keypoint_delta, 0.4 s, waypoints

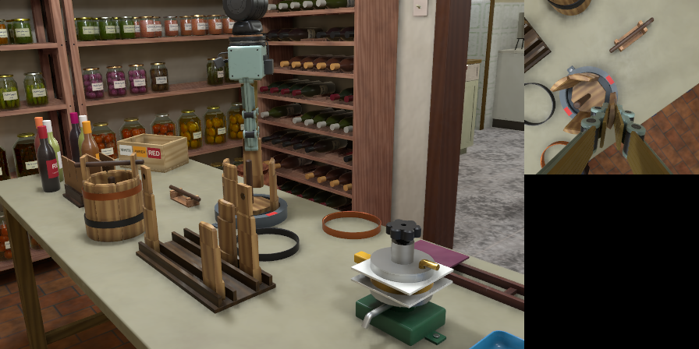R -37 284 1278, 0 100 0, 11 0 99, 11. Base. Camera 1243, -1 28 96, 100 4 0

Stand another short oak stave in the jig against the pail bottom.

R500515491501500511499500490 B499500500
